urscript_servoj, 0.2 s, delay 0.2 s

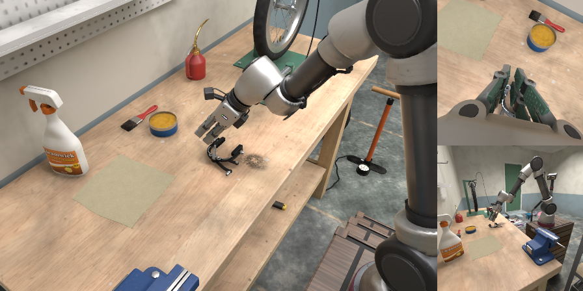R joints 113 18 128 -104 -22 -104, 134 -654 102, 16 -54 -82, -98 -21 -5, 12. Camera 763 -185 755, -62 -42 -67, -57 82 0
servoj([1.9705, 0.3211, 2.2331, -1.8199, -0.3816, -1.8085])
rq_move(228)

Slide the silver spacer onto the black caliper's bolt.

servoj([1.9761, 0.3165, 2.2405, -1.8170, -0.3833, -1.8173])
rq_move(255)
